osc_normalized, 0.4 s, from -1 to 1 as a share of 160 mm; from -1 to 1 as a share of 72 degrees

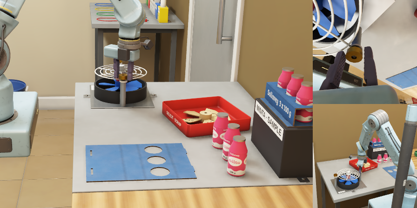R 462 143 105, -1 1 -100, 83 -56 -1, 35. Base. Camera 320 -1387 572, 14 93 -34, 99 -14 4

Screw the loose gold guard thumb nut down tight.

[0.006, 0.084, 0.000, 0.000, 0.000, 0.683, 0.02, 0.000, 0.000, 0.000]
